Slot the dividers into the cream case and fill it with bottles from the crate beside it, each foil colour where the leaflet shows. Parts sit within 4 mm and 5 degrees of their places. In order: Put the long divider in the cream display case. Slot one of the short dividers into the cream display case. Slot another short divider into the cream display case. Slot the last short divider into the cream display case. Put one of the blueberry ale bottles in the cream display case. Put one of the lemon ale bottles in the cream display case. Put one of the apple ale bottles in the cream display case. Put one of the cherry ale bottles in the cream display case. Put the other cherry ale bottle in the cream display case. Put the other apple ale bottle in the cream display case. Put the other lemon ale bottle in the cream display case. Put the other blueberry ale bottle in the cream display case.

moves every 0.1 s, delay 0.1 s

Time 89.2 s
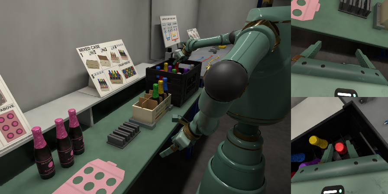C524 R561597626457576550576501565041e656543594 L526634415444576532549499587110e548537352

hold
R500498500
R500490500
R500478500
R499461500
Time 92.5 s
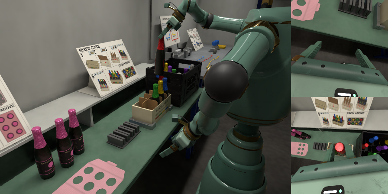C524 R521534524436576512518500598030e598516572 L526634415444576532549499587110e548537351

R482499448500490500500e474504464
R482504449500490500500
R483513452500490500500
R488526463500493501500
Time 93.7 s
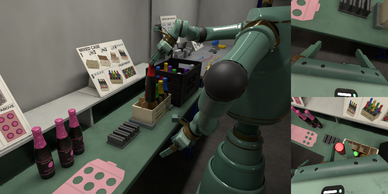C524 R508561488435576497495500600030e583534549 L526634415444576532549499587110e548537352

hold
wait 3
R501498501
hold
hold
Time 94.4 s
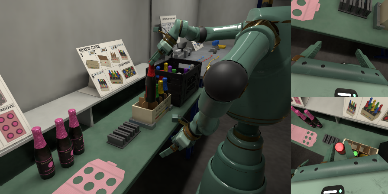C524 R508561488435576497495500600030e583534549 L526634415444576532549499587110e548537352

hold
R503504499500500501504
R504510499
R502512501
R500511504500499499500
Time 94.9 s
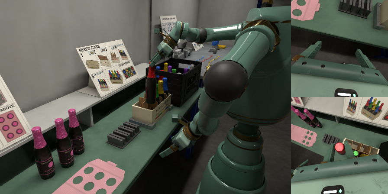C524 R508563488435576497495500600030e584536550 L526634415444576532549499587110e548537352

R500510507
R499507510
R500507507
R501509502
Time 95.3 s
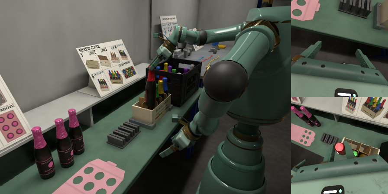C524 R507568491435576496494500600030e585539551 L526634415444576532549499587110e548537352

R501513499
R501517499
R501526499
R501533498
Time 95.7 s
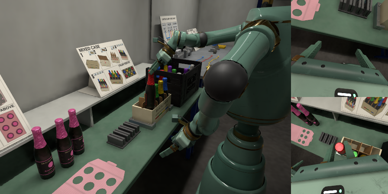C524 R507575491435576496494500600030e586542551 L526634415444576532549499587110e548537352

R501535498
R501533498
R501526498
R502520499
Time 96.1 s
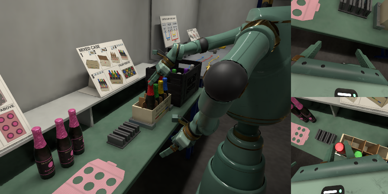C524 R507588491435576496494500600030e588551549 L526634415444576532549499587110e548537352

R502514500
R501509501
R501503500
hold
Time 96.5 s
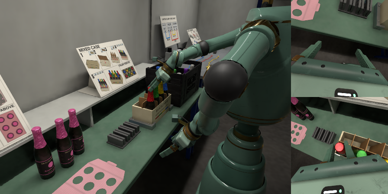C524 R507598491435576496494500600030e589554548 L526634415444576532549499587110e548537352

hold
R501501500500500500512
hold
hold
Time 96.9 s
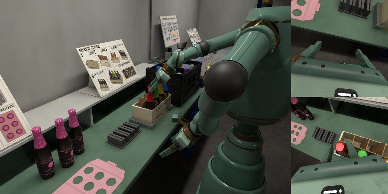C524 R507598491435576496494500600042e589554548 L526634415444576532549499587110e548537352

hold
R500498500
R500490500
R501480501500500500496
R504471511500503500500
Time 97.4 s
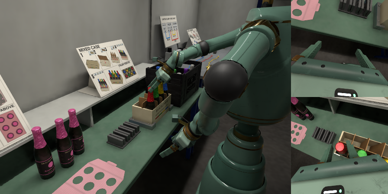C524 R507596491435576496494500600042e589554549 L526634415444576532549499587110e548537352

R507467523500505499500
R512477537500508498500
R516490549499511498500e518498530
R518498554499512498500
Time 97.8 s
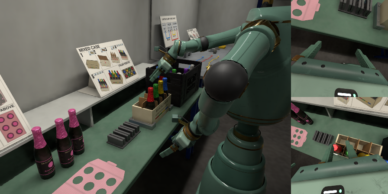C524 R510585500436577501501500600038e591548556 L526634415444576532549499587110e548537352

R518501555500512497500
R518501554500512497500
R518500554500512497500
R519501554499513497500
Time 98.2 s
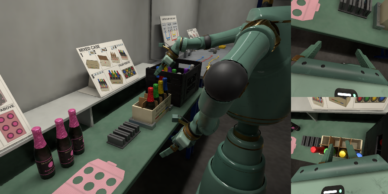C524 R517584524439579511519501598038e601547570 L526634415444576532549499587110e547537352

R519501555499513498500
R519501554500512498500
R518500553500512497500
R517500549499511497500
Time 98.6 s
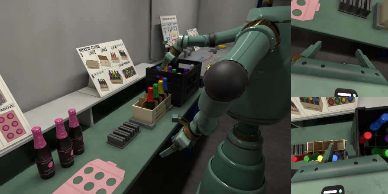C524 R526585547444581521537501593038e613545581 L526634415444576532549499587110e547537352

R516500545500510498500
R512500533500508499500
R508500521500505499500
R503500510
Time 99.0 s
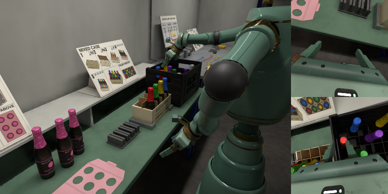C524 R532585566450582528550501587038e623543587 L526634415444576532549499587110e547537352

hold
hold
hold
hold
R498505501
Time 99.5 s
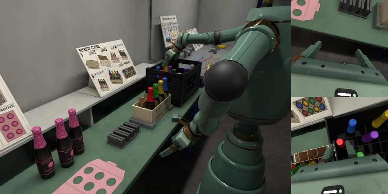C524 R533585569451583528551501586038e624543587 L526634415444576532549499587110e547537352

R495512503
R493517504
R492519504
R493516503
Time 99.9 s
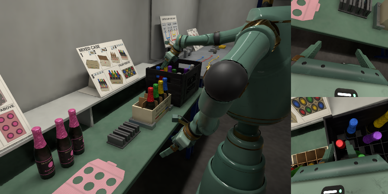C524 R531589570452583529552501586038e623545586 L526634415444576532549499587110e547537352

R495511503
R497505501
hold
hold
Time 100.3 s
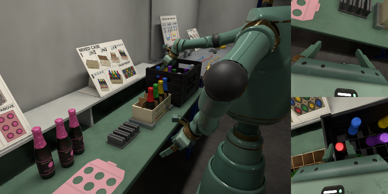C524 R528595571452583528551501586038e621547584 L526634415444576532549499587110e547537352

R501499500500501500462
hold
hold
hold
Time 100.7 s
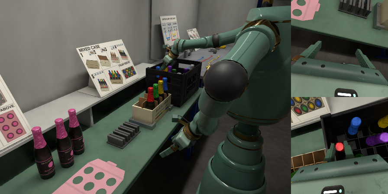C524 R528595571452583529552501585028e621547584 L526634415444576532549499587110e547537352

R500498500
R500490500
R500478500
R499460500
R500448499
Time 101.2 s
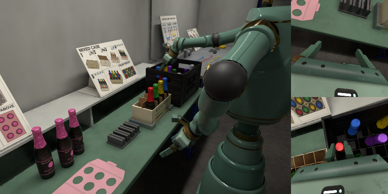C524 R528591571452583529552500585028e621546585 L526634415444576532549499587110e548537352

R500442499
R499442500
R499441500
R499442500
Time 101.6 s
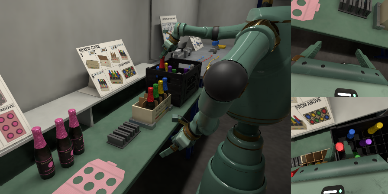C524 R528568571453583529552500585028e619534587 L526634415444576532549499587110e547537352

R499441500
R499442499
R497444493500498502500
R493451485500495501500
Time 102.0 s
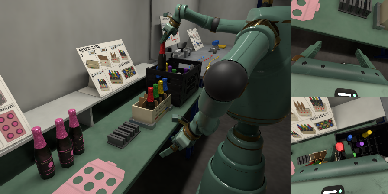C524 R528547571453583529552500585028e616521586 L526634415444576532549499587110e547537352

R486468469500490501500
R480486454500485501500
R479504450500484500500
R482518455500485500500
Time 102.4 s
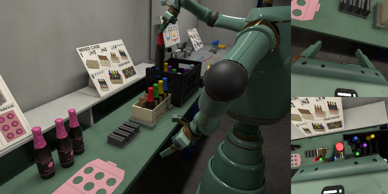C524 R522531558449583522539500592028e608514581 L526634415444576532549499587110e547537352

R487533467500489500500
R493542481500493500500
R498545491
R502542497
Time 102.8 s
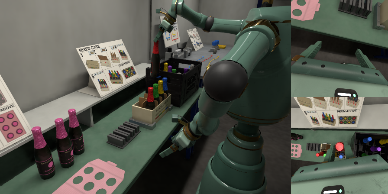C524 R516544544446583513523500597028e602523576 L526634415444576532549499587110e547537352

R503533500
R502520500
R502508500
hold
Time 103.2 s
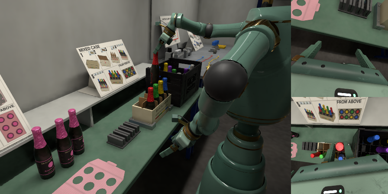C524 R516559543446583512522500597028e603532577 L526634415444576532549499587110e548537352

hold
R501498500
R501499500500500500504
R501504500
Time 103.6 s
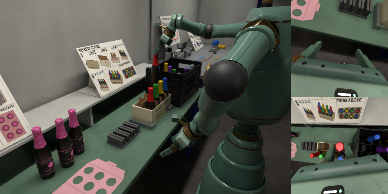C524 R516560543446583512522500597028e603532577 L526634415444576532549499587110e547537352

R502509500
R503511498
R503510495
R503509491
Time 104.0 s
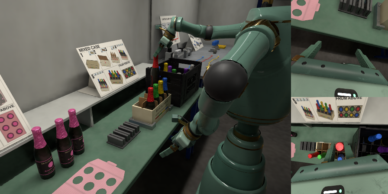C524 R516564543446583512523500597028e604535577 L526634415444576532549499587110e547537352

R503507490
R503507493
R502508497
R502513499
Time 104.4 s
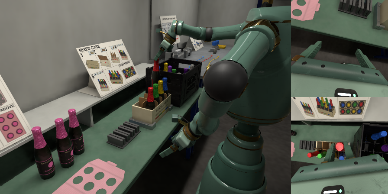C524 R517567540446583512522500597028e604537576 L526634415444576532549499587110e547537352

R501518500
R501526501
R501533502
R501535503
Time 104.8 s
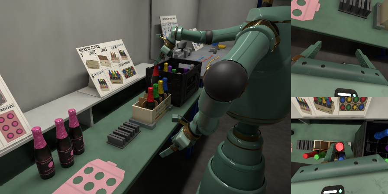C524 R517577540446583512522500597028e605542575 L526634415444576532549499587110e547537352

R501533502
R501526501
R501520500
R501514499
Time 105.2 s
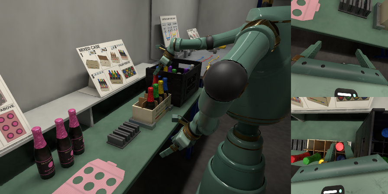C524 R516592541446583512523500597028e607550574 L526634415444576532549499587110e547537352

R501509500
R501503500
hold
hold
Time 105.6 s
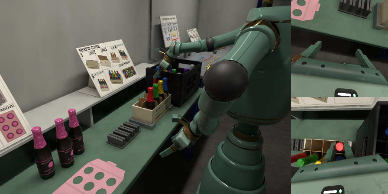C524 R516596541446583512523500597028e608552573 L526634415444576532549499587110e547537352

hold
R500502500500499500514
hold
hold
hold
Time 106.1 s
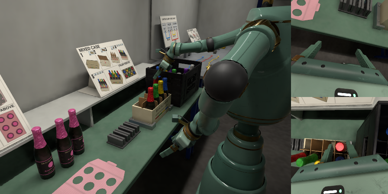C524 R516597541445583512522500598042e608552573 L526634415444576532549499587110e547537352

R501495499
R501487500
R504479504500501500504
R511472510500503500500
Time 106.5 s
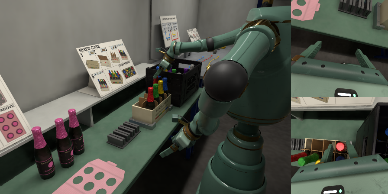C524 R516594541445583512522500598042e608551574 L526634415444576532549499587110e547537352

R521474518501505501500
R531486527501507503500
R536496533501508503500e538502523
R538501535501508503500
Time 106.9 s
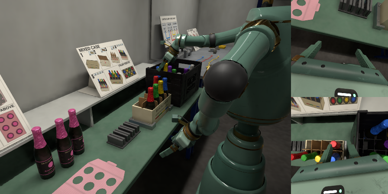C524 R525585548444581516528500596046e615547581 L526634415444576532549499587110e547537352

R538502534502508503500
R539502534502508503500
R537502532501508503500
R533502529501507503500
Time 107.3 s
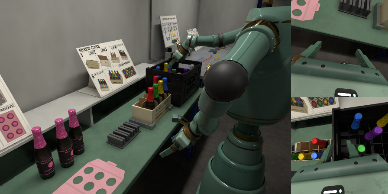C524 R541585563442578525540500592046e634547589 L526634415444576532549499587110e548537352

R526501523501505502500
R517501516501504501500
R510501509
R504500503500501500500
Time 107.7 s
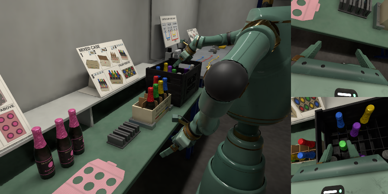C524 R553586573442575531547500588046e648545593 L526634415444576532549499587110e548537352

hold
hold
R498506502
R495512503
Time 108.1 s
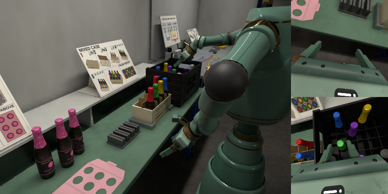C524 R554586574442575531548500588046e649545593 L526634415444576532549499587110e548537352

R493517504
R492520504501500501500
R494517504
R496512503
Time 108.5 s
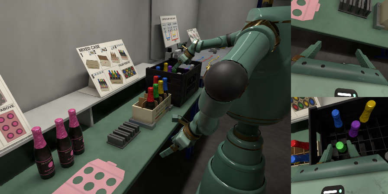C524 R550593576442575532548500588046e647548592 L526634415444576532549499587110e548537352

R497505501
R499501500
hold
R501500500500501500460
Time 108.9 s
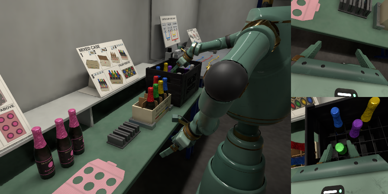C524 R549596577442575532548500588046e646549591 L526634415444576532549499587110e548537352

R501500500500501500460
R500499500500500500460
hold
hold
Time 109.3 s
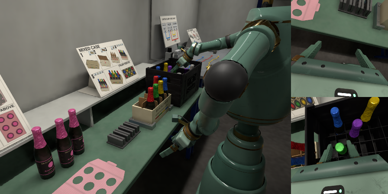C524 R549596577442575532548500587046e646550591 L526634415444576532549499587110e548537352

hold
R501500500500500500471
hold
R500498500
R500491500
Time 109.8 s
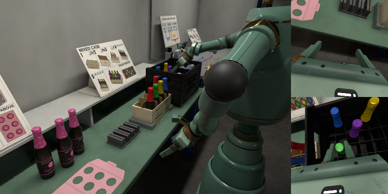C524 R549596577442575532548500587030e646549591 L526634415444576532549499587110e548537352

R500480500
R499463500500500501500
R500450499
R500444500
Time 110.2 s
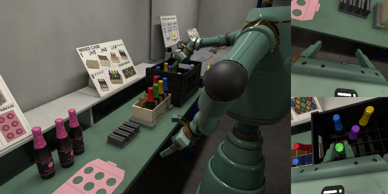C524 R549588577442575532548500588030e646546592 L526634415444576532549499587110e548537352

R499444500
R499445500
R499444500
R499444500
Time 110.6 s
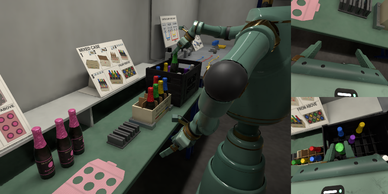C524 R549563577442575532548500588030e644536594 L526634415444576532549499587110e548537352

R498444499
R493447493500499501500
R485453486500497501500
R474467476500495501500
